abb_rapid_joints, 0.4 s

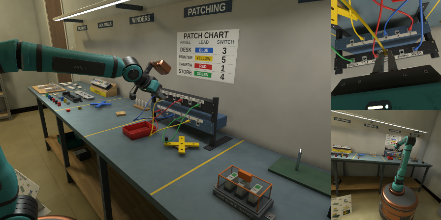R joints 58 -10 110 22 34 -30, 451 -527 1036, 56 -50 -66, 66 75 -1, 12. Base. Camera -508 -619 1284, 95 7 -31, 7 -100 0
MoveAbsJ [57.6,-9.9,109.8,21.8,34.0,-29.6], vmax, fine, tool0;
g_MoveTo 11.6;
Set_base [0.0,0.0,0.0];

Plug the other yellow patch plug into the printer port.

MoveAbsJ [56.7,-5.6,107.7,26.7,32.1,-35.1], vmax, fine, tool0;
g_MoveTo 0.0;
Set_base [0.1,-0.1,0.0];
